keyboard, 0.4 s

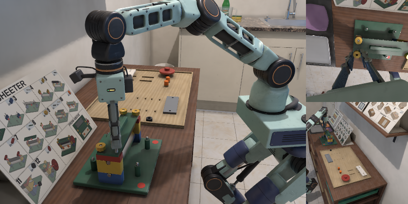R -100 380 577, 1 100 -1, -16 1 99, 25. Base. Camera 548, 0 44 90, 100 1 0

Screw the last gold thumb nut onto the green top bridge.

> a1 f13 w1 x13
